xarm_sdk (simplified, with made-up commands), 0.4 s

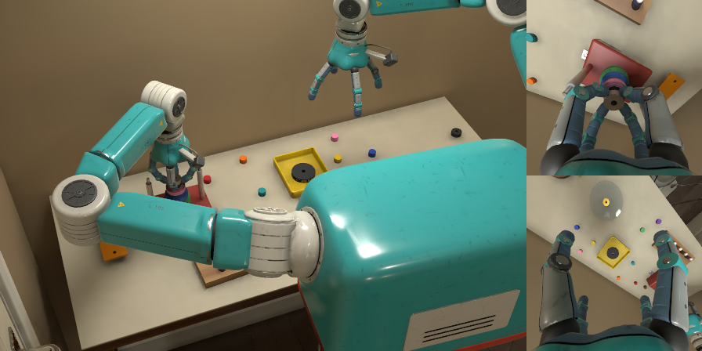R 419 11 306, 0 0 -100, 0 100 0, 126, tips 0 -73 123, 72 0 123, 0 72 123, -72 0 123. L 415 386 144, 1 -1 -100, -97 22 -1, 24, tips 0 18 122, 19 0 122, 0 -19 122, -18 0 122. Base. Camera -665 475 1230, 68 -18 -71, -26 -97 0
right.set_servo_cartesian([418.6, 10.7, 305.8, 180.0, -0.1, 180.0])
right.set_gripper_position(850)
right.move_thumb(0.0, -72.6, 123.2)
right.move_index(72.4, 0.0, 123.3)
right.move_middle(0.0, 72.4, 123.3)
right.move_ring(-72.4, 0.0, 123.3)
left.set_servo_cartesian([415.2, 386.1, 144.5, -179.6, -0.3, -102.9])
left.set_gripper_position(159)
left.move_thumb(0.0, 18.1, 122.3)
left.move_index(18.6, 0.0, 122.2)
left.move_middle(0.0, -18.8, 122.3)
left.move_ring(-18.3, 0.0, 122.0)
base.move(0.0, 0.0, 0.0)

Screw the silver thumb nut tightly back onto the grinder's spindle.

right.set_servo_cartesian([418.5, 10.8, 305.7, 180.0, -0.1, 180.0])
left.set_servo_cartesian([415.4, 386.6, 143.7, -180.2, -0.2, -72.4])
left.set_gripper_position(196)
left.move_thumb(0.0, 20.6, 122.2)
left.move_index(22.1, 0.0, 122.3)
left.move_middle(0.0, -20.9, 122.3)
left.move_ring(-20.9, 0.0, 122.0)
